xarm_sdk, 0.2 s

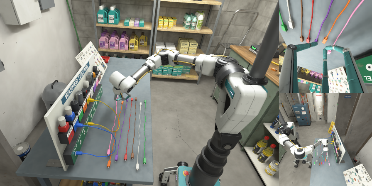R 647 -300 52, 7 -51 -86, 100 6 4, 21, tips 0 -40 200, 5 3 199, -5 0 198. Base. Camera 395 642 783, 10 -81 -57, -99 -16 6
arm.set_servo_cartesian([646.9, -299.9, 52.3, 177.0, 31.1, 92.0])
arm.set_gripper_position(101)
arm.move_thumb(0.0, -39.5, 199.5)
arm.move_index(5.4, 2.6, 199.0)
arm.move_middle(-4.8, 0.4, 198.0)
base.move(0.0, 0.0, 0.0)

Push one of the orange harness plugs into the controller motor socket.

arm.set_servo_cartesian([647.1, -299.5, 42.2, 177.0, 31.1, 91.8])
arm.set_gripper_position(17)
arm.move_thumb(0.0, -34.3, 199.5)
arm.move_index(2.3, 1.5, 199.9)
arm.move_middle(-2.4, 1.1, 199.7)
base.move(0.0, -0.1, 0.0)
